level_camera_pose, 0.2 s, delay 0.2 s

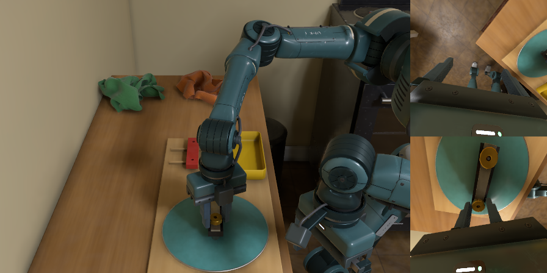R 18 664 664, -1 100 0, 92 0 39, 33. L 181 559 448, 0 100 0, -44 0 90, 110. Base. Camera 752, 0 57 82, 100 1 0
R504666416499600500592500539033 L545640362500600500456500590110 B500500500

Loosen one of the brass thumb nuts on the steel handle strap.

R504666416499600500583501445033
